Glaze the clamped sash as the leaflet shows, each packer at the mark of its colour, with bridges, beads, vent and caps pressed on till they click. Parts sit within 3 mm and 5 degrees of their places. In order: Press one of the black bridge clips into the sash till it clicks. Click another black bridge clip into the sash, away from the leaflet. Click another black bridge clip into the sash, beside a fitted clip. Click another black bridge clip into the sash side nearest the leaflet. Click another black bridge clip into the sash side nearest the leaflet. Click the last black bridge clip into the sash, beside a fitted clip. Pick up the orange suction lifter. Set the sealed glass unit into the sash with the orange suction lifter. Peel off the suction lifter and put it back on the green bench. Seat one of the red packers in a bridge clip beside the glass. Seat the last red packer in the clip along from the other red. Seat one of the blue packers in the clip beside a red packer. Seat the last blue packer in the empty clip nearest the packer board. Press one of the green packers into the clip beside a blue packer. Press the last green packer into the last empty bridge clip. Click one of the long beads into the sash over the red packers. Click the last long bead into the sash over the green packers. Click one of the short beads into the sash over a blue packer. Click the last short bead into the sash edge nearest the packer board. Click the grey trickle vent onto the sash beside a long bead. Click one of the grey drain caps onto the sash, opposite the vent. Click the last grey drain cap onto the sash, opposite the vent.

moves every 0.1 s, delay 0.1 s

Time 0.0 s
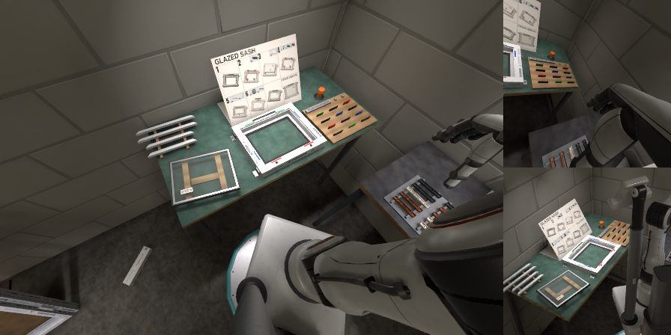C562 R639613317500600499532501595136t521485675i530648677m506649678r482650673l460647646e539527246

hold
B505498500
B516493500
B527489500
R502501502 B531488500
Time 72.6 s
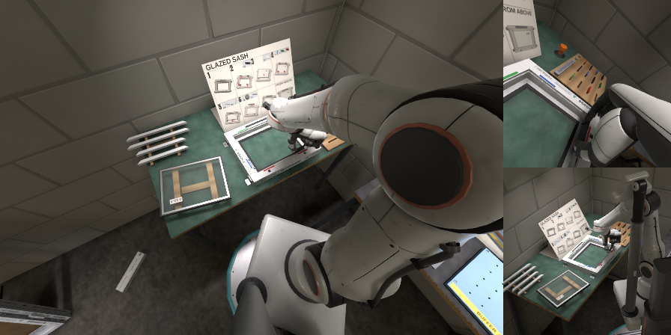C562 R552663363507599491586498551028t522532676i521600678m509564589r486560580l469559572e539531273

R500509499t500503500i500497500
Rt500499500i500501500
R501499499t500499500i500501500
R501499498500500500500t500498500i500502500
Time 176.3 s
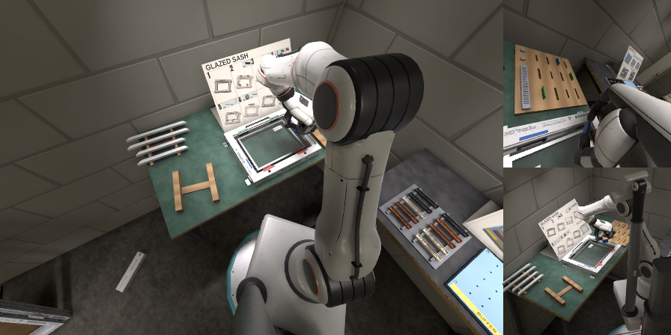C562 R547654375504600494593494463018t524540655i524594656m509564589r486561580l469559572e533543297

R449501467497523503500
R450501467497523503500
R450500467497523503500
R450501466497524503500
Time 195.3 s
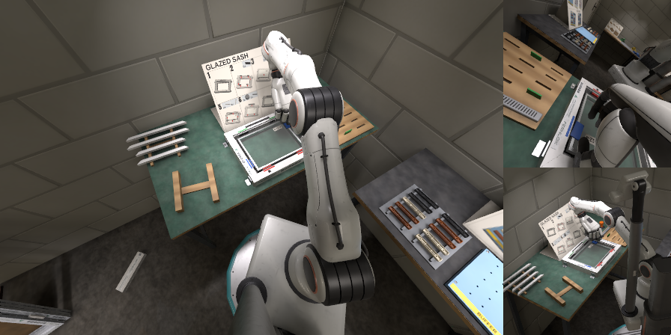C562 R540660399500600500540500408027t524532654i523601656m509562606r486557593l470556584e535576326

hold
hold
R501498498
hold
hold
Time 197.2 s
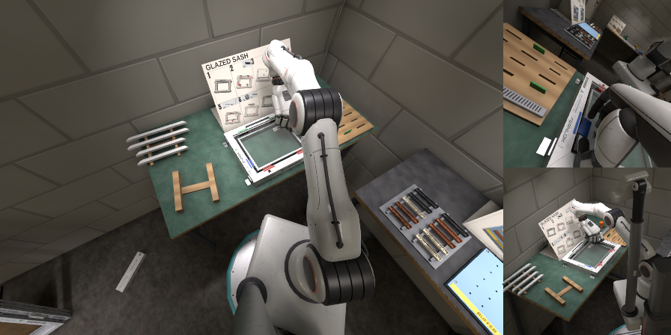C562 R541668399499600501540502408028t523532656i523602657m509562606r486557593l470556584e536577327

R500500498t501510499i501489499
Rt501511499i501489499
R501499498t501509500i500495500
Rt501506500i501495500
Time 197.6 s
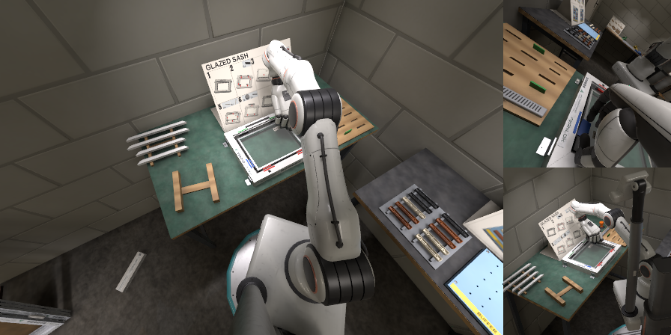C562 R541668399500600501540501408013t524542655i524591657m509562606r486557593l470556584e536578327

Rt500497499i500498499m500500499r500500499l500500499
Rt500498498i501495498m500500495r500500496l500500496
Rl501500496
Rt501502499i501495499m500500495r500500496l501501496
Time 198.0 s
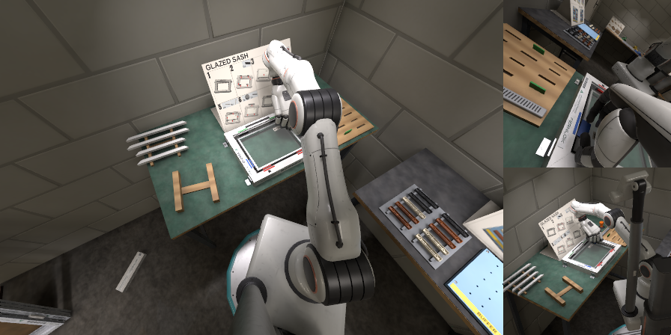C562 R541668399500600500540500408011t524542654i525587655m509562601r486557590l470556581e536578327

Rt500503500i500496500m500500495r500500496l501501496
Rt500500501i499502501m500500505r500500505l500500504
R500500498t500502501i500501501m500500506r500500505l500499505
Rt500502501i499503501m500500503r500500503l500499502
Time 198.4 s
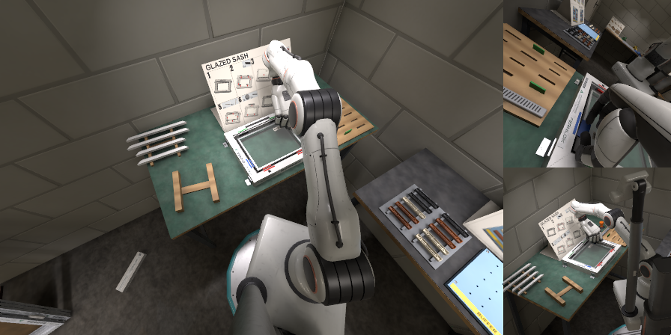C562 R541668399500600500540500408009t524543654i525587656m509561603r486557592l470556583e535578327

R500500499m500501502r499500502l500500502
R501501499
Ri500501501
R501500499
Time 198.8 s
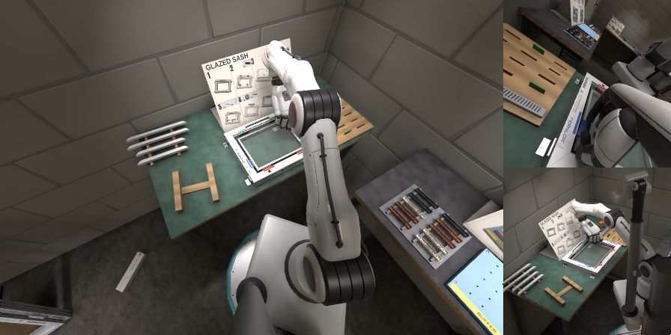C562 R541668399500600500540500408007t524546655i525587656m509562605r486557594l470556585e535578327

hold
hold
Ri499501501
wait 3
R501501498
Ri499502502
R501501497
R500501495
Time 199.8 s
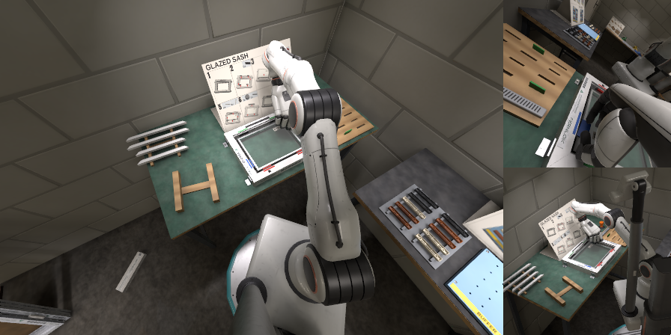C562 R541668399500600500540500408007t524546655i525587656m509562605r486557594l470556585e535578327

R500501492
R500500491
R501500491
R501501490i499503502
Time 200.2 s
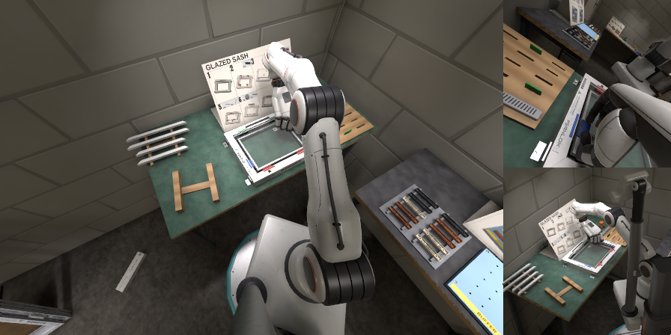C562 R541668396500600501540500408007t524546655i525587656m509562605r486557594l470556585e535574325

R500501490
R500500491i499504502
R500500492
R500501493
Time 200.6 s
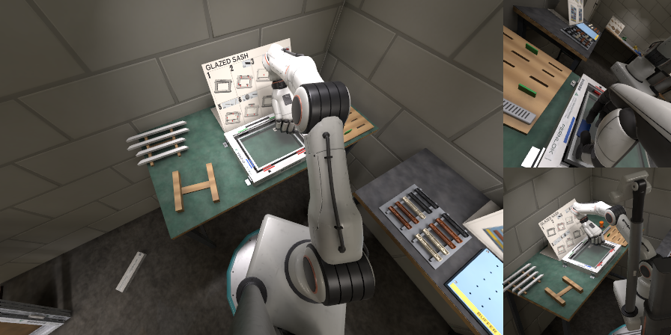C562 R541668393500600501540500409007t524546655i525587656m509562605r486557594l470556585e536570323

R500501495i499503502
hold
hold
R500500498
hold
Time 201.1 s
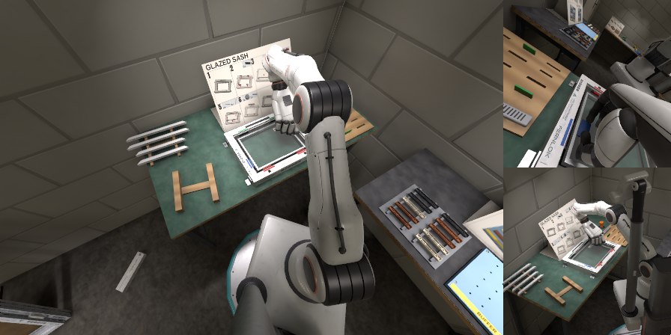C562 R541668392500600500540500408008t524546655i525588657m509562605r486557594l470556585e536569322

hold
R501497499
R501495499
R500494500
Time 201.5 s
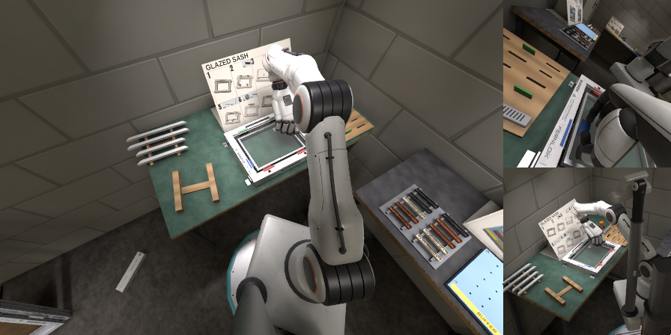C562 R541667391500600500540500408009t524546655i524590658m509562605r486557594l470556585e536569322

R499494500500499500500t500497500i500501499
Rt500492500i500506498
Rt499487500i499511498
Rt499488501i499510500
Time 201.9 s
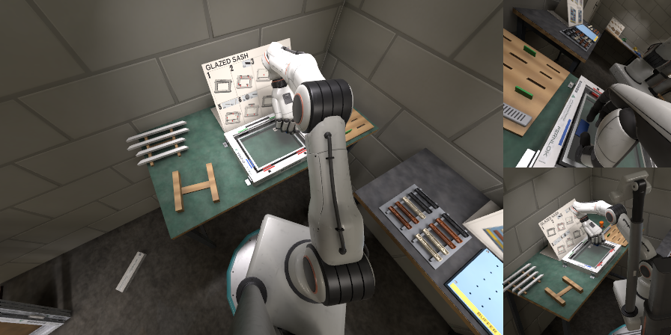C562 R541666392500600500541500409019t524538655i524596657m509562605r486557594l470556585e535569322

Ri499506501
Rt499497501
hold
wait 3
R500505499
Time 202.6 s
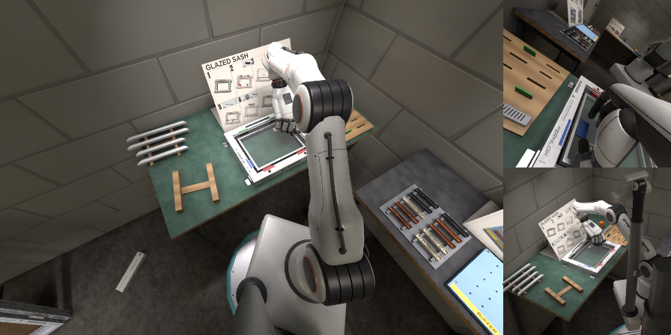C562 R541666392500600500541500409030t523531656i523602658m509562605r486557594l470556585e535569322

R500511498
R500509498
hold
hold
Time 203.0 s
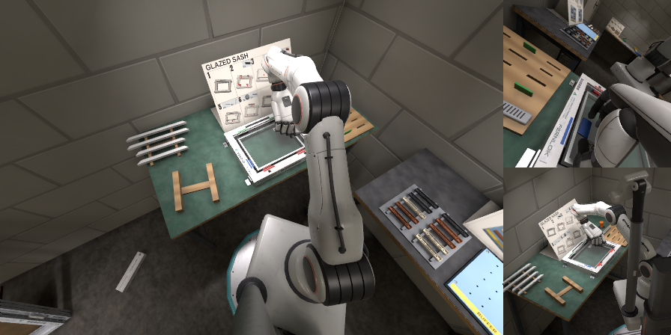C562 R540669392500600500541500409030t523531656i523602657m509562605r486557594l470556585e535570323

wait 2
Ri499501501
R500499499
Rt500503499i500497500
Rt501509499i501492500
Rt502512499i502489499
Ri501489499
Rt501507500i501495500
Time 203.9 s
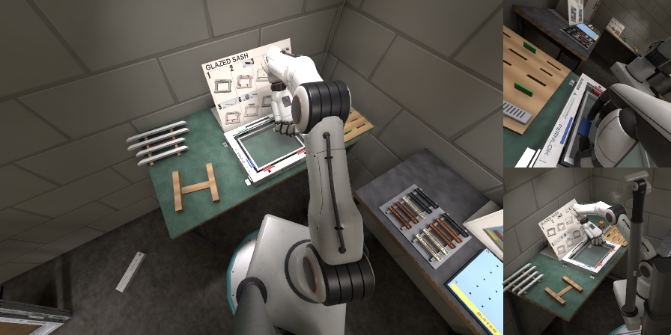C562 R540669391500600500541500409017t524539655i524594657m509562605r486557594l470556585e535570322

R501499499t500499499i500498499r500500499l501500499
R501500499t500501497i501496497m500500496r500500496l501500496
Ri501495497
Rt501505498i501494498m500500495r500500496l501501496
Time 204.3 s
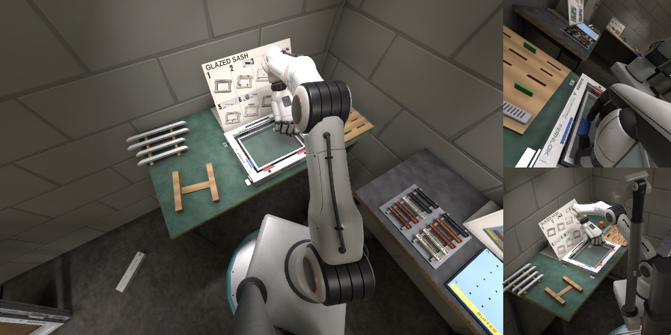C562 R540669392500600500541500409018t524537655i525592656m509562603r486557592l470556582e535570323

Rm500500495r500500496l501501496
R500500499i500495499r500501496
Rm500500496r500501496l500501497
Rm500500496r500501496l500501497
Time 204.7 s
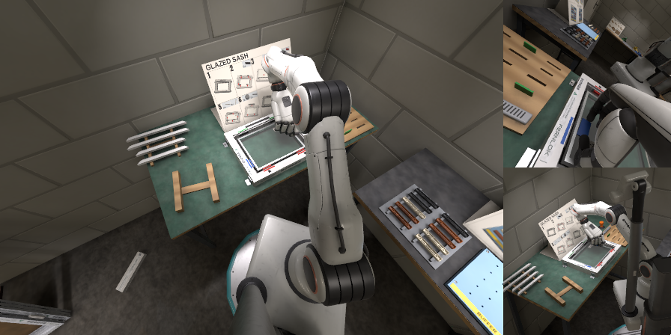C562 R540669392500600500541500409018t524537655i524592656m509562597r486557587l470557578e535570323

hold
Rm500500496r500501496l500501497
Rm500500496l500501497
hold
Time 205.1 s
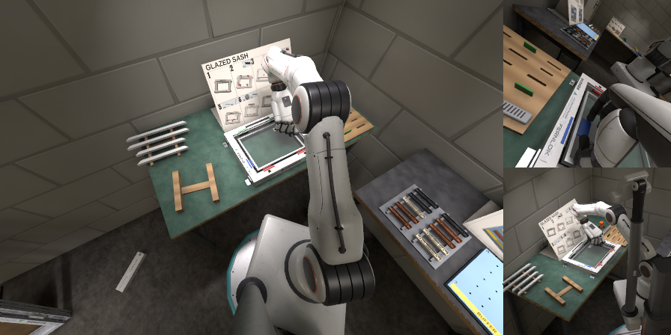C562 R540669392500600500541500409018t524537655i524592656m509562592r486558582l469558574e535570323

Rm500501497r500502498l500501498
hold
hold
Rm500501500r499502499
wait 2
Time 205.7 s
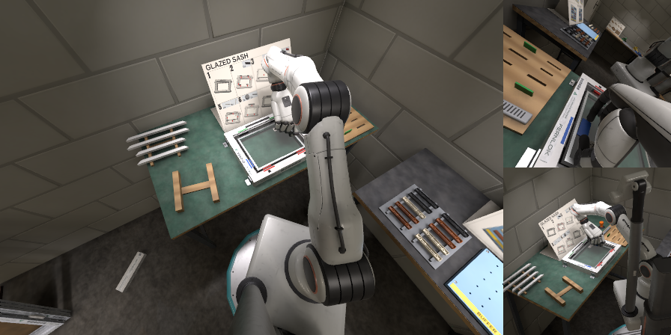C562 R540669392500600500541500409019t524537655i524592656m509564589r486561579l469560572e535570323

hold
R501496499
R501492499
R501489499
R501488498
